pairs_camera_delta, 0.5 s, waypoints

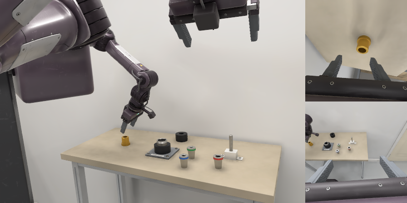R 123 -121 470, 38 39 84, 91 0 -42, 110. L -119 122 1212, -31 75 58, -55 36 -76, 65. Base. Camera 434, -7 -98 -19

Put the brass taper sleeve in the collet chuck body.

R: position x=+0 y=+0 z=+0 rotation rx=+0.0 ry=+0.0 rz=-0.1 | L: position x=-12 y=+5 z=+2 rotation rx=-3.1 ry=+3.8 rz=+12.3 | base forward=+0 left=+0 turn_left=+0.0
